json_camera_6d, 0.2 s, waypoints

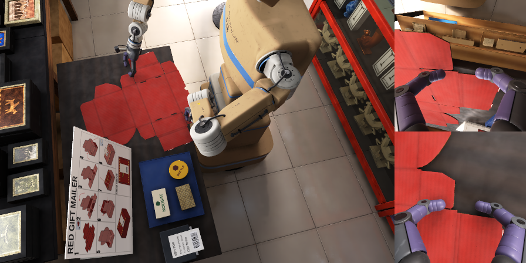R -336 -292 1398, -36 64 68, -42 -76 49, 46, tips 0 -31 130, 0 31 131. L -36 -24 1299, -30 30 90, 36 91 -19, 46, tips 0 32 130, 0 -31 131. Base. Camera 1191, 4 -39 -92
{"right": {"position": [-0.336, -0.292, 1.398], "rotation": [-0.832, 0.110, -0.543, -0.422, -0.761, 0.492], "gripper": 0.046, "thumb": [0.000, -0.031, 0.130], "index": [0.000, 0.031, 0.131]}, "left": {"position": [-0.036, -0.024, 1.299], "rotation": [0.884, -0.269, 0.383, 0.360, 0.914, -0.189], "gripper": 0.046, "thumb": [0.000, 0.032, 0.130], "index": [0.000, -0.031, 0.131]}, "base": [0.000, 0.000, 0.000]}

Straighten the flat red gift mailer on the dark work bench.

{"right": {"position": [-0.324, -0.298, 1.402], "rotation": [-0.831, 0.108, -0.545, -0.422, -0.761, 0.493], "gripper": 0.046, "thumb": [0.000, -0.032, 0.130], "index": [0.000, 0.031, 0.130]}, "left": {"position": [-0.046, -0.019, 1.297], "rotation": [0.877, -0.255, 0.408, 0.354, 0.916, -0.189], "gripper": 0.046, "thumb": [0.000, 0.032, 0.131], "index": [0.000, -0.031, 0.130]}, "base": [0.000, -0.001, 0.001]}
